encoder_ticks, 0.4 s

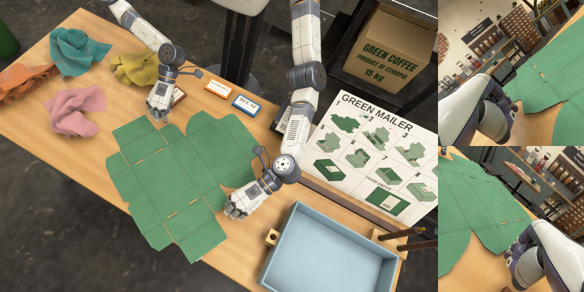R joints 68 23 -85 97 21 -70 77, 621 -1 23, 23 7 -97, 97 10 24, 0, tips 21 44 80, 17 47 124, 6 44 74, -10 40 66, -22 38 60. L joints 60 30 -37 33 102 -41 -67, 805 337 22, 41 -22 -88, -76 46 -47, 0, tips 21 -44 80, 18 -48 125, 6 -43 74, -10 -41 66, -22 -39 60. Torso joints 618. Base. Camera 1017 342 884, -41 -13 -90, -45 89 7
2818,2315,1086,3155,2289,1256,2930,0,21,44,80,17,47,124,6,44,74,-10,40,66,-22,38,60,2731,2387,1623,2424,3208,1578,1286,0,21,-44,80,18,-48,125,6,-43,74,-10,-41,66,-22,-39,60,618,0,0,2048

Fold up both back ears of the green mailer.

2804,2287,1083,3115,2272,1270,2932,0,21,44,80,17,49,125,6,44,74,-10,40,67,-22,38,60,2698,2390,1625,2465,3200,1606,1301,0,21,-44,80,18,-48,125,6,-43,75,-10,-41,66,-22,-39,60,618,0,0,2048
